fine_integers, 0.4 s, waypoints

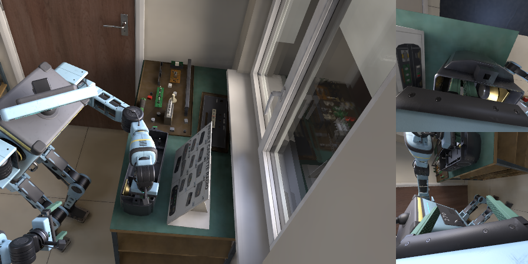R 397 -322 233, -6 85 -53, 36 -47 -80, 110. L 596 -38 73, 0 0 -100, -96 -28 0, 8. Base. Camera 943 -758 1461, -15 65 -75, 92 36 13
39690,-32232,23337,-20838,-4301,-1581,11000,59588,-3832,7291,25047,-18881,15,780,0,0,0

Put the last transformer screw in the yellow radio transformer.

39690,-32232,23334,-20837,-4303,-1580,11000,59512,-3838,6420,25046,-18880,15,0,-9,23,2
